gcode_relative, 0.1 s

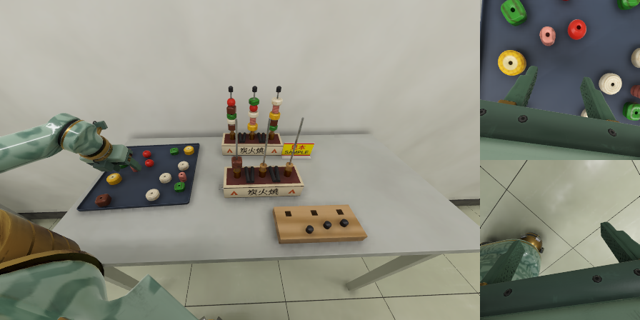R 368 -434 597, 0 0 -100, 0 -100 0, 110. L 333 582 884, 33 21 -92, 53 -85 0, 62. Base. Head 30 42. Camera 183 41 1278, 64 37 -67, 50 -87 0

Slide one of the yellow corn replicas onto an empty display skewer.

T2 G91 G1 X-8.9 Y19.4 Z-0.7
